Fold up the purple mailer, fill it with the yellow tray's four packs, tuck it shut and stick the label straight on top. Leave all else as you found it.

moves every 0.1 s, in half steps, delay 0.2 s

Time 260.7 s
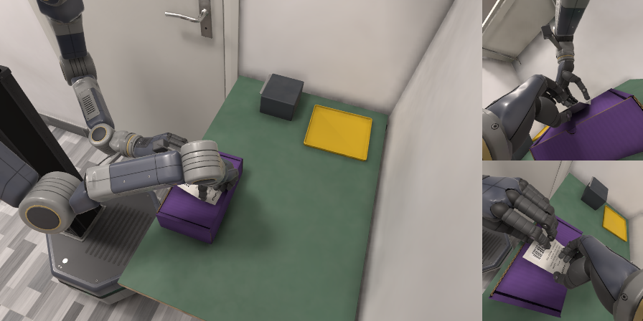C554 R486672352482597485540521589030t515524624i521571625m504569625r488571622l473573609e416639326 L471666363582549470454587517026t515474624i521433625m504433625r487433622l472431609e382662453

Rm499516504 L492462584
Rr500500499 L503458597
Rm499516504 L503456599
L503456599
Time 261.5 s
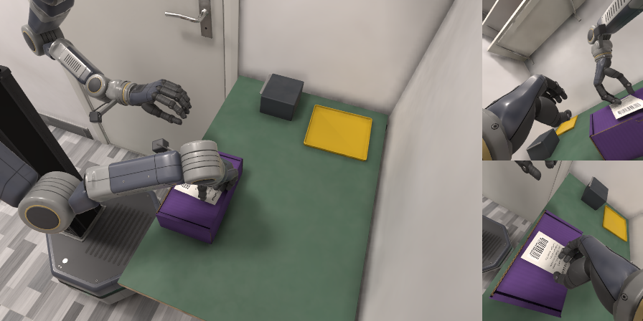C554 R486672352482597485540521589030t515524624i521570625m504569625r487571621l473573609e416639326 L467651397582549469454587517025t515473624i521433625m504433625r487433622l472431609e357645471

hold
Lt500502500i500498500m500498500r500498500l500497500
R492506501 Lt500511500i500489500m500489500r500489500l500489500
R488498502m499518505 Lt500513500i500487500m500487500r500488500l500487500
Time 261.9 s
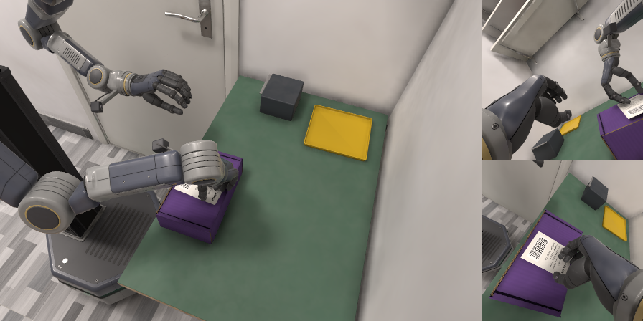C554 R486671352482597485540521589030t515524624i521570625m504569625r487571621l473573609e416639325 L467649401582549470454587517025t515473624i521433625m504433625r487433622l472431609e356643473

R476498509 Lr500490500
R460506514 Lt500505500
R464516513m501509501 L496500501
R479522506m501506501
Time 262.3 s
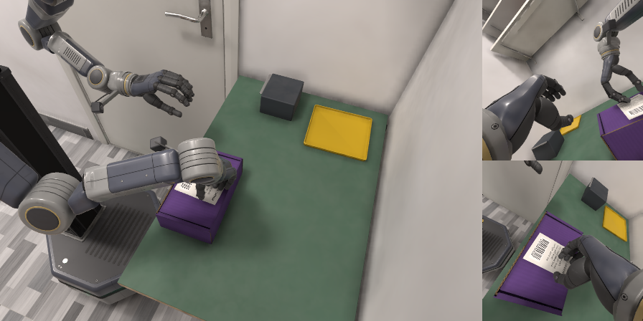C554 R484670353482597485541521589034t515524624i521570625m503577628r487571621l473573609e415640325 L467649401582549470454587517049t515485624i521421625m504421625r487421622l472418610e356643473

R486516503m502504501
R482506502m502503502
R470504506m502502501
R457508511m501501501
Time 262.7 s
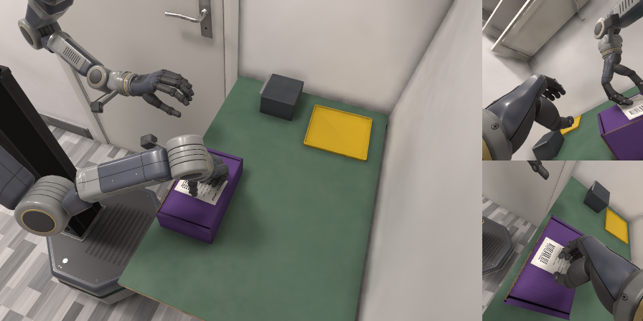C554 R480671355483597486541520589034t515524624i521570625m503577627r487571621l473573609e412643326 L467649401582549470454587517052t515487624i521420625m504420625r487419622l472418610e356643473

R463514509m501500501
R480520503m501499501
R487512500m500499501
R485500501m500500501
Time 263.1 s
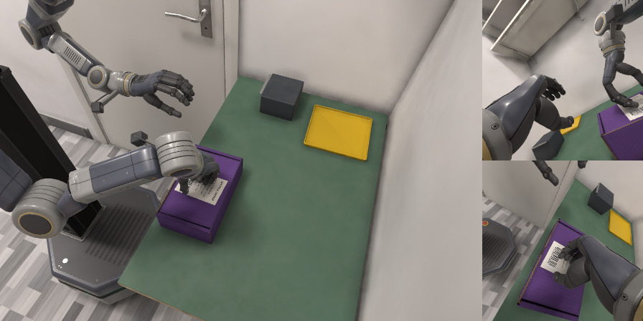C554 R474671357482597486541521589033t515524624i521570625m504575627r487571621l473573609e408646326 L467649401582549470454587517052t515487624i521420625m504420625r487419622l472418610e356643473

R474500505m500501501
R461504510
R467510510m500501500
R482516504m500501500
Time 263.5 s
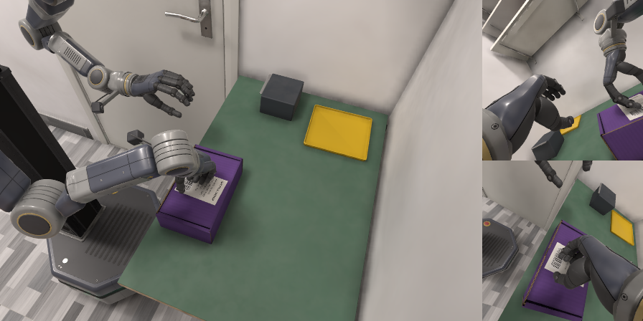C554 R472671358481597485540521589031t515524624i521570625m504571626r487571621l473573609e406648327 L467649401582549470454587517052t515487624i521420625m504420625r487419622l472418610e356643473

R494516500
Rr500500501
hold
Rm500505503
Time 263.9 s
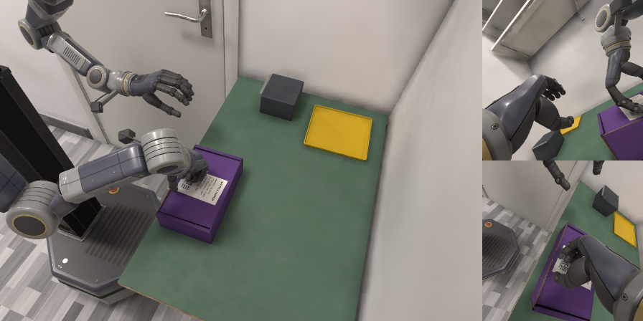C554 R468672359482597485540521589029t515524624i521569625m504568624r487570621l473573609e403650327 L467649401582549470454587517052t515487624i521420625m504420625r487419622l472418610e356643473

Rm500506503
hold
Rm500507503
Ri500502500r500502501 L497500499
Rm500508503
hold
Rm499509504
Ri499501501r500502501
R495504498t500493500i499508500m499517503r500509501l500506500
R495482498t500489500i499513500m499523502r500515501l500509500
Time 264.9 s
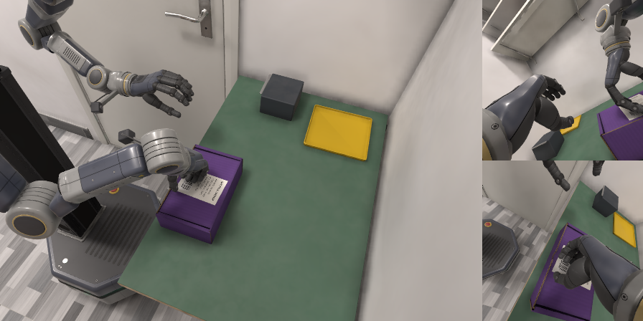C554 R468672359482597485540521589030t515524624i521570625m504568624r487570621l473573609e403650327 L467649401582549470454587517052t515487624i521420625m504420625r487419622l472418610e356643473

R492460490500504500500i500510500m500524502r501513500l500508500e508492487
R482448466507514491500i501503500m500511500r500505499l500505500 L498498501
R468448441515524482500m501495499r500499499l500502500
R458456424519532476500m501490499r500497500
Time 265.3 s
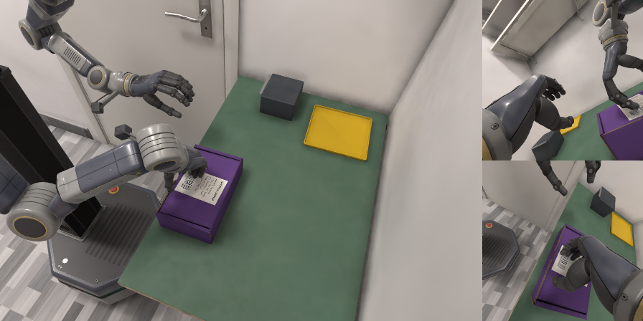C554 R467667357483598486543520588057t515514624i520582626m503591627r488584622l473582609e404649326 L467649401582549470454587517052t515487624i521420625m504420625r487419622l472418610e356643473

R453464417520536474500i500499500m500491499r500498500
R455468414520536474500
R455468416520536474500
R456468418520536474500
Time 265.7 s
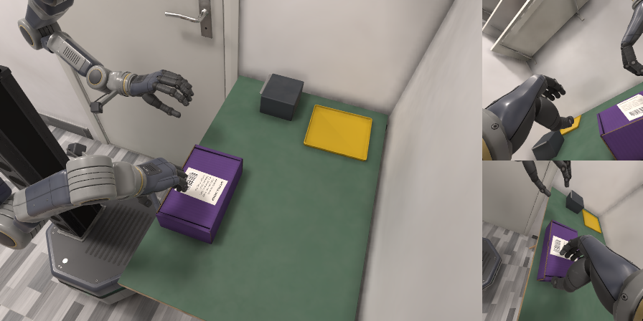C554 R459658341500600504565497576053t515513624i521581625m504581626r488581622l473583609e390656324 L467649400582549470454587517052t515487624i521420625m504420625r487419622l472418610e355643473

R460474429517530477500
R478486461508516487500
R492496490501504497500
hold
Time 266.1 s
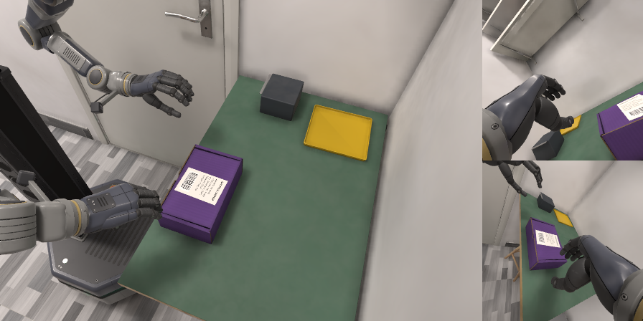C554 R451651325521597515579474556052t515513624i521580626m504581626r488581621l473583609e377661329 L467649400582549470454587517052t515487624i521420625m504420625r487419622l472418610e355643473

hold
hold
R498500501500500500500
R499500503
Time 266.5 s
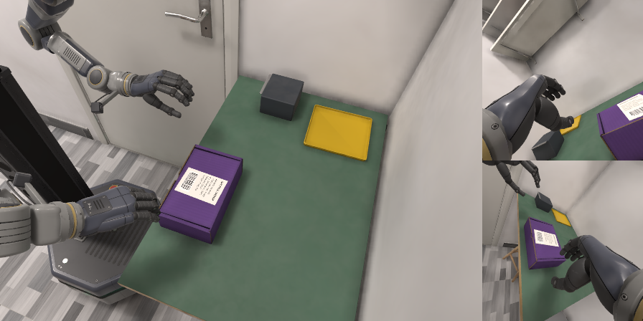C554 R451651325521597515579474556052t515513624i521580626m504581626r488581621l473583609e376661329 L467649401582549470454587517052t515487624i521420625m504420625r487419622l472418610e355643473

hold
hold
hold
hold
hold
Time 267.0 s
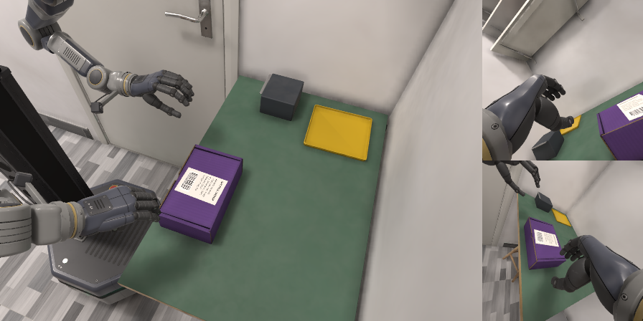C554 R451651325521597515579474556052t515513624i521580626m504581626r488581621l473583609e376661329 L467649401582549470454587517052t515487624i521420625m504420625r487419622l472418610e355643473

hold
hold
hold
hold
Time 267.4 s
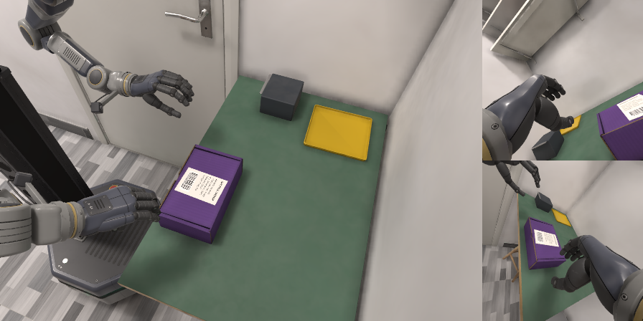C554 R451651325521597515579474556052t515513624i521580626m504581626r488581621l473583609e376661329 L467649400582549470454587517052t515487624i521420625m504420625r487419622l472418610e355643473

hold
hold
hold
hold
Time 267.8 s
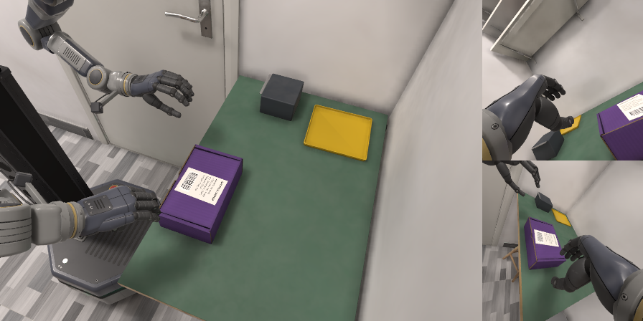C554 R451651325521597515579474556052t515513624i521580626m504581626r488581621l473583609e376661329 L467649400582549470454587517052t515487624i521420625m504420625r487419622l472418610e355643473

done
